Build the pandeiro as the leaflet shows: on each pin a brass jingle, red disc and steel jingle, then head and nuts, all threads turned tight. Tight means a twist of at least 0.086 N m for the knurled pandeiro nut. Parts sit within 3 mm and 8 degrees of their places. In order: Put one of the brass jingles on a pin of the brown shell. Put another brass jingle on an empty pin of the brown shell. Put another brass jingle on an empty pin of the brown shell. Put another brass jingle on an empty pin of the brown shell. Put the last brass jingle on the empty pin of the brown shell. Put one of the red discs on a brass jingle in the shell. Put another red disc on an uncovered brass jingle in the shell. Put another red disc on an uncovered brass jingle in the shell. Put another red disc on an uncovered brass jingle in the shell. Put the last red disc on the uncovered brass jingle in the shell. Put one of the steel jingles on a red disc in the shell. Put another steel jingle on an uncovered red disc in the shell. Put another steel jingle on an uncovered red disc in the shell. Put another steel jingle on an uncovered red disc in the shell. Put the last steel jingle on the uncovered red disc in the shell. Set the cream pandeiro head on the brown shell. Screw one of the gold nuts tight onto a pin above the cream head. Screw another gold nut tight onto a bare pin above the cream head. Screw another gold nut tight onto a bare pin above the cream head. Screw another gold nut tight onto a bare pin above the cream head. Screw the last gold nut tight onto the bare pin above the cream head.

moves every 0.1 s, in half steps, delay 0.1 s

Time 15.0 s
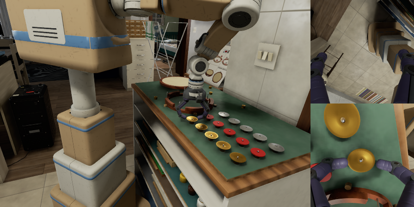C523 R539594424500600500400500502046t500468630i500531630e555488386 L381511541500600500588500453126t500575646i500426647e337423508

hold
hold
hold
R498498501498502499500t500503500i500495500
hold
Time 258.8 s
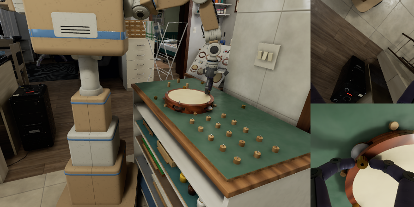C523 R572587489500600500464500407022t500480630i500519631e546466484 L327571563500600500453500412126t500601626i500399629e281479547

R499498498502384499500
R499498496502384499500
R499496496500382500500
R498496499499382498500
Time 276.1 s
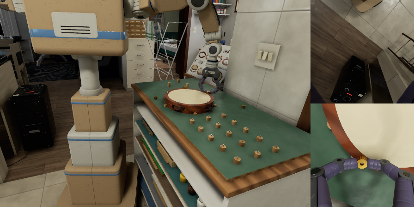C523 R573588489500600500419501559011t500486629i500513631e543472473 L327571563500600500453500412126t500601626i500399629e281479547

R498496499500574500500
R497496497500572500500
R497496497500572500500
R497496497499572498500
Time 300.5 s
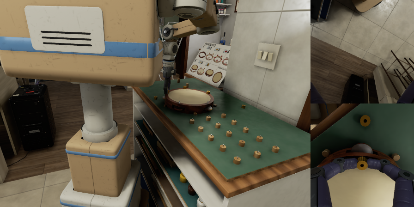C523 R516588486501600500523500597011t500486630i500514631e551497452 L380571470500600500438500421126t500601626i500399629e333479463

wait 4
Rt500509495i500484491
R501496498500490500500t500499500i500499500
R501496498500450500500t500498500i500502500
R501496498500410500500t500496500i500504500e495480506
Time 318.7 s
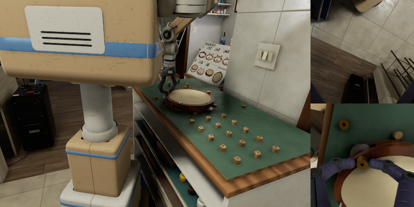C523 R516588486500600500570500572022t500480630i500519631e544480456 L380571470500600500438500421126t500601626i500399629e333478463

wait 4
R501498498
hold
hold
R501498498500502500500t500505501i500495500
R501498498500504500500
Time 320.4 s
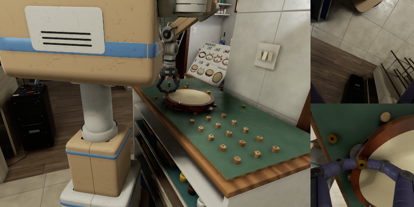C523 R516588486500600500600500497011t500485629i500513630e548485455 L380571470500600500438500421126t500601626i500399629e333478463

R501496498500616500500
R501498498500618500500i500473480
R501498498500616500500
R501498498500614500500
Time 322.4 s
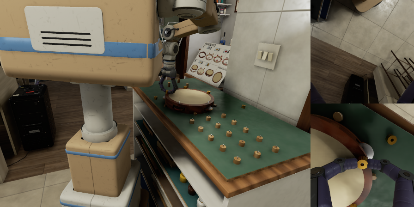C523 R516588486500600500435500576011t500486630i500514631e551496452 L380571470500600500438500421126t500601626i500399629e333478463

R501496496500618500500e496502501
R501498498500610500500
R501498498500570500500
R501496498500528500500
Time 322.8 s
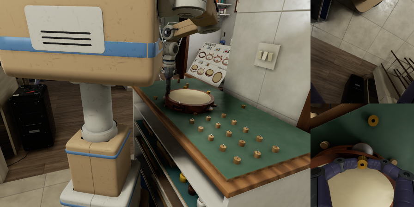C523 R516588486500600500511500599011t500486630i500513631e551497452 L380571470500600500438500421126t500601626i500399629e333478463

hold
hold
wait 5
R501496498500498500500t500509494i500484491
R501496498500488500500t500500501i500499500
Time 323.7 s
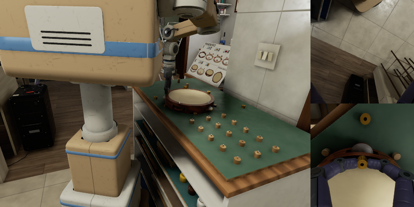C523 R516588486500600500523500597011t500486630i500513631e551497452 L380571470500600500438500421126t500601626i500399629e333478463

R501496498500452500500t500498500i500502500
R501496496500412500500t500496500i500504500
R501496496501388502500t500495499i500505499e496474507
R501496498501380502500i500505499
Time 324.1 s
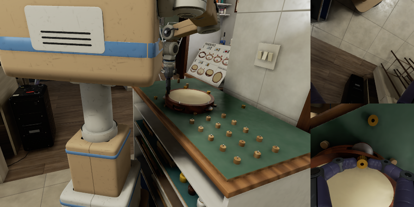C523 R516588486500600500492500600016t500483630i500516631e551496452 L380571470500600500438500421126t500601626i500399629e333478463

R501498498500384500500t500499500i500503500
R501498496500382500500i500501500
R501498498500384500500i500499500
R501496498500384500500e488476508
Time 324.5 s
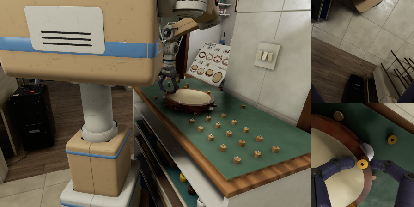C523 R516588486500600500421500561023t500480630i500520631e550491453 L380571470500600500438500421126t500601626i500399629e333478463

R501496498500382500500
R501496498500380500500
R501498498500382500500
R501498498500382500500e482476510
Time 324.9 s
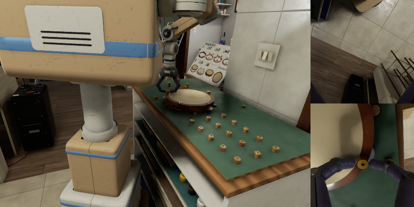C523 R517587486500600500404500473022t500480630i500519630e548485455 L380571470500600500438500421126t500601626i500399629e333478463

R501498498500384500500
R501498498500382500500e489490505
R501498496500382500500e497502503
R501498496500384500500e498504501 Le501500502
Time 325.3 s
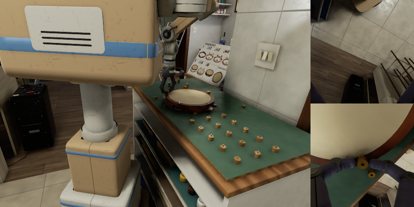C523 R516588486500600500446500416022t500480630i500519630e546482455 L380571470500600500438500421126t500601626i500399629e333478463

R501496498501384502500e499500502
R501498498500384500500e497504503
R501498498500382500500e497504503
R501498498500384500500e497504503
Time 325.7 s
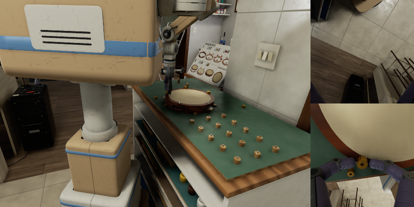C523 R517587486500600500525500403022t500480630i500519630e546482455 L380571470500600500438500421126t500601626i500399629e333478463

R501496498501382502500e501502502
R501496498501382502500
R501498496500384500500e496502501 Le501500502
R501498498500384500500
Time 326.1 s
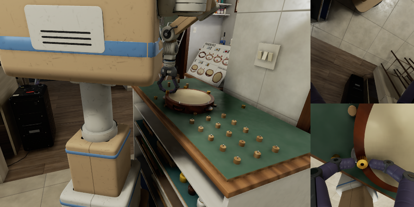C523 R516587486500600500593500462022t500481630i500519630e546482455 L380571470500600500438500421126t500601626i500399629e333478463

R503498497500384500500e499504502
R501496498501382502500
R501498498501382502500
R501498498500390500500
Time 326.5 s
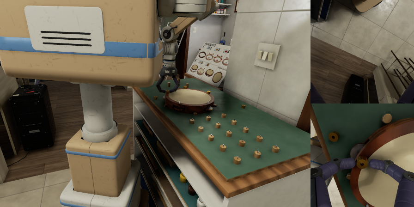C523 R516588486500600499595500532022t500481630i500519630e546482455 L380571470500600500438500421126t500601626i500399629e333479463

R501498498500428500500
hold
hold
R501498496500500500500
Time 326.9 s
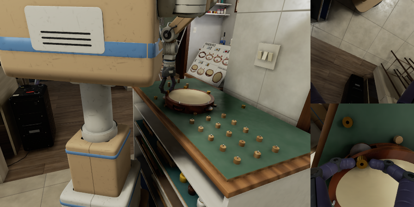C523 R516588486500600500566500575022t500481630i500519630e544479456 L380571470500600500438500421126t500601626i500399629e333478463

Rt500505500i500495500
R501498496502502499500
R503498497502506499500i500495500
R503498497501510502500t500498500i500499500
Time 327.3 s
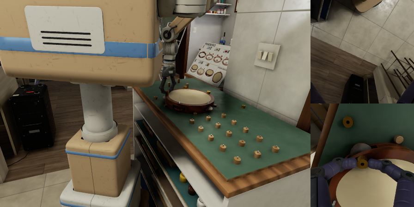C523 R516588485500600500566500575015t500484630i500516631e544479456 L380571470500600500438500421126t500601626i500399629e333479463

R501498498501518502500t500505496i500490494
R501498498500550500500t500513492i500480487
R501498498500584500500t500517488i500474481
R501496498500602500500t500516490i500476483
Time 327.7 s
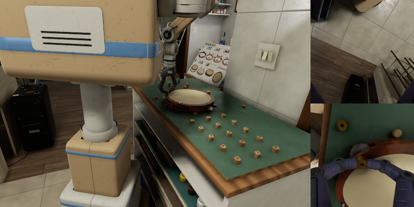C523 R516588486500600500583500556011t500485629i500513629e545480456 L380571470500600500438500421126t500601626i500399629e333479463

R501496496500608500500t500517489i500474482
R501496498500610500500
R501496498500610500500i500474481
R501498498500606500500
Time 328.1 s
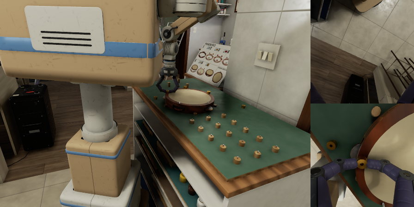C523 R516588486500600500599500485011t500486629i500513630e548484455 L380571470500600500438500421126t500601626i500399629e333478463

R501498498500608500500
R501498498500608500500
R501498498500608500500
R503496497500608500500
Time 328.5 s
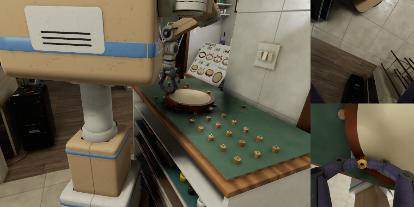C523 R516588486500600500553500415011t500486629i500513630e550490453 L380571470501600500438500421126t500601626i500399629e333478463

R503496497500606500500
R503498495500608500500
R503498495502608499500e501514498
R503498495502608499500
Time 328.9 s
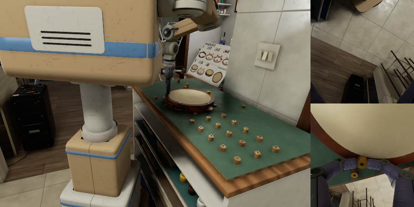C523 R516588486500600500490500401011t500486629i500513630e551494452 L380571470501600500438500421126t500601626i500399629e333479463

R503496497500606500500e499508498
R503496497501594502500e500500500
R503498497500582500500
R503498497500578500500e496500501
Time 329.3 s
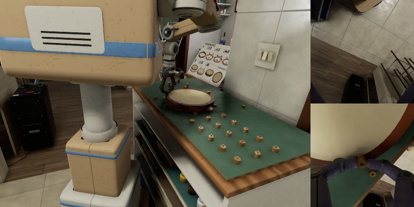C523 R516588486500600500428500431011t500486629i500513630e551495452 L380571470501600500438500421126t500601626i500399629e333478463

R503496497500578500500
R503496497500576500500e498502501
R503498495500576500500e497496503
R503496495500576500500
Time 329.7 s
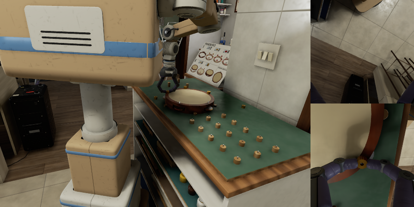C523 R516588486500600500402500478011t500486629i500513630e551496452 L380571470500600500438500421126t500601626i500399629e333478463

R503496495500576500500
R503498497500576500500e496500501
R503496497500576500500e495494504
R503496497500576500500
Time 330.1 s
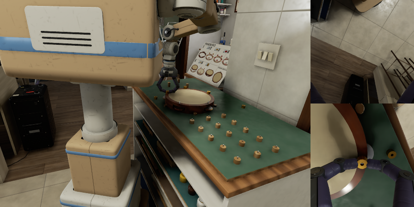C523 R516588486500600500407500537011t500486629i500513630e551495452 L380571470501600500438500421126t500601626i500399629e333478463

R503496495500574500500e498502501
R501498498500490500500
hold
hold
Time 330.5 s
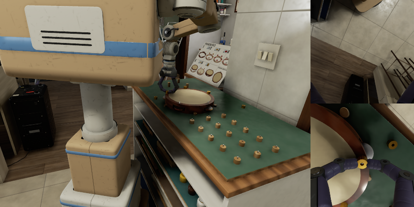C523 R516588486500600500412500548011t500486629i500514630e551495452 L380571470500600500438500421126t500601626i500399629e333478463

hold
hold
R501496498500514500500
R501496498500528500500
R501498498500534500500e498496501
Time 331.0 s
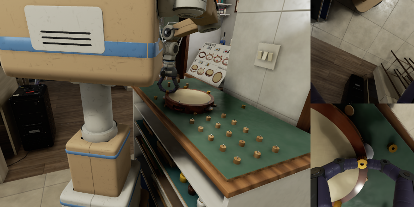C523 R516588486500600500412500548011t500486629i500513630e551495452 L380571470500600500438500421126t500601626i500399629e333478463

R501496496500534500500
R501496496500522500500
hold
hold
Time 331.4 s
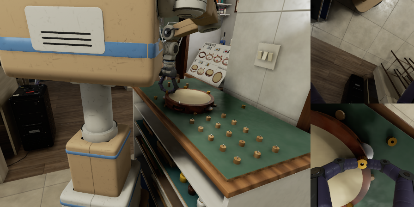C523 R516588486499600500424500565011t500486629i500513630e551495452 L380571470500600500438500421126t500601626i500399629e333479463

Rt500513492i500479486
Rt500505497i500492496
Rt500499500i500501500
Rt500497500i500503500
R501498498t500495500i500505500
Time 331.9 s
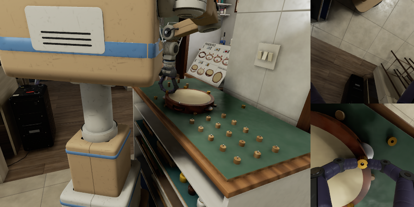C523 R516588486499600500424500566015t500484630i500515631e551495452 L380571470500600500438500421126t500601626i500399629e333479463

Rt500492500i500508500
Rt500494500i500506500
Rt500497500
Ri500501500
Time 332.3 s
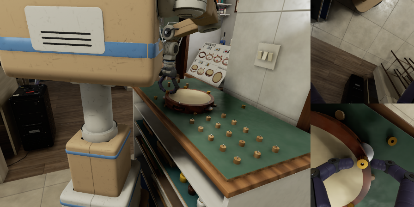C523 R516588486500600500425500566028t500477630i500522631e551495452 L380571470500600500438500421126t500601626i500399629e333479463

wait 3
R501494498
R501482498
R503468497e501476504
R509460495502502499500e507462502
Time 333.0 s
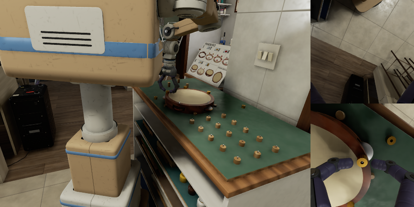C523 R516586486499600500425500566028t500477630i500522631e551494452 L380571470500600500438500421126t500601626i500399629e333479463

R521460492501504498500e512456499
R552470487501510498500e530460489
R587484483501516496500
R612494477503520495500
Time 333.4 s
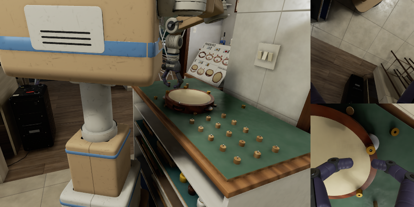C523 R524579484501600501428500569028t500477630i500522631e555486451 L380571470501600500438500421126t500601626i500399629e333478463

R626498475502522493500
R632498474504522493500
R630498474504522493500
R628498475504524493500
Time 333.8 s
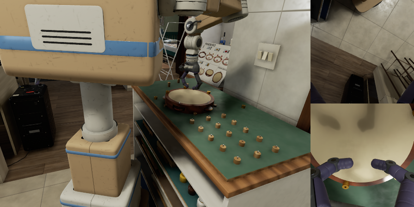C523 R553579479506600503441501581028t500477630i500522631e573484437 L380571470500600500438500421126t500601626i500399629e333478463

R627498477504524493500e543496448
R631498476506524492500
R630496474506522492500
R628498475506520492500
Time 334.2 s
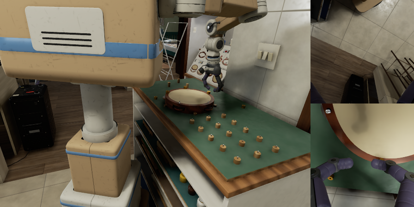C523 R576579475511599505454501589028t500477630i500522631e580484428 L380571470500600500439500421126t500601626i500399629e333479463

R630502474506516492500
R628510475506512492500
R618518476504506493500
R594536480502502493500
